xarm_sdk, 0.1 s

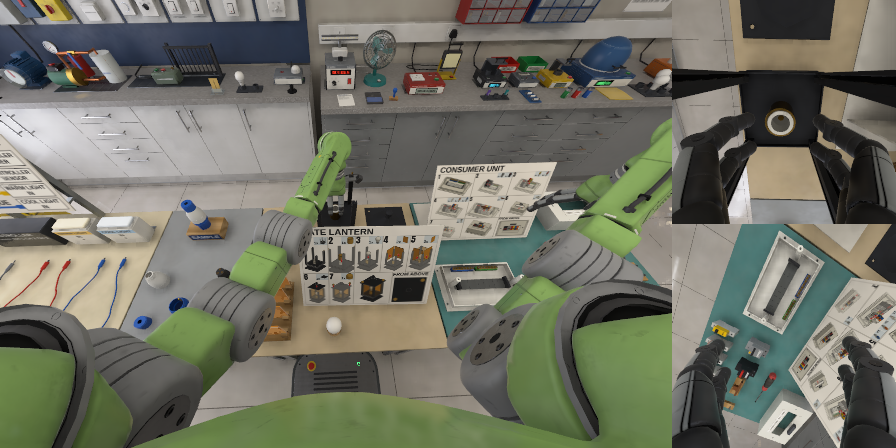R 402 -605 315, 0 0 -100, 86 51 0, 126, tips 18 -74 147, 18 74 147, -18 74 147, -18 -74 147. L 633 -25 144, 1 -1 -100, -100 1 -1, 65, tips 18 40 147, 18 -41 147, -18 -41 146, -18 40 147. Base. Head -2 56. Camera 107 -6 796, 55 -2 -83, -4 -100 0
right.set_servo_cartesian([402.3, -605.4, 314.7, 179.9, -0.2, 120.9])
right.set_gripper_position(850)
right.move_thumb(18.4, -73.9, 146.7)
right.move_index(18.4, 73.7, 146.7)
right.move_middle(-18.4, 73.7, 146.7)
right.move_ring(-18.4, -73.7, 146.7)
left.set_servo_cartesian([632.6, -25.2, 143.8, -179.6, -0.5, -90.4])
left.set_gripper_position(437)
left.move_thumb(18.4, 40.0, 146.9)
left.move_index(18.4, -40.8, 146.9)
left.move_middle(-18.4, -40.6, 146.1)
left.move_ring(-18.4, 40.4, 146.9)
base.move(0.0, 0.0, 0.0)
head.move(-2.4, 56.1)

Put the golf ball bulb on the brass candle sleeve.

right.set_servo_cartesian([401.6, -605.4, 314.9, 179.9, -0.1, 120.9])
right.move_index(18.4, 73.6, 146.7)
right.move_middle(-18.4, 73.6, 146.7)
right.move_ring(-18.4, -73.6, 146.7)
left.set_servo_cartesian([616.3, -24.4, 196.9, -179.9, -0.4, -91.8])
left.set_gripper_position(435)
left.move_index(18.4, -40.3, 147.0)
left.move_middle(-18.4, -41.3, 146.1)
left.move_ring(-18.4, 40.4, 147.0)
base.move(0.1, 0.0, 0.0)
